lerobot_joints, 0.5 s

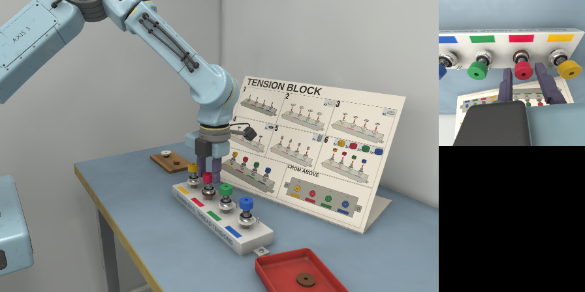R joints -7 46 -42 100 24 59 100, 551 -184 91, -1 0 -100, -20 98 0, 36. Torso joints 518. Camera 161 -805 427, 51 79 -34, 84 -54 0
{"j1.pos": -7.3, "j2.pos": 46.2, "j3.pos": -42.4, "j4.pos": 100.1, "j5.pos": 23.6, "j6.pos": 58.5, "j7.pos": 99.8, "grip.pos": 50, "t1.pos": 518.3}

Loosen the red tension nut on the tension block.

{"j1.pos": -17.5, "j2.pos": 52.6, "j3.pos": -59.4, "j4.pos": 104.5, "j5.pos": 36.1, "j6.pos": 67.1, "j7.pos": 148.1, "grip.pos": 50, "t1.pos": 518.4}
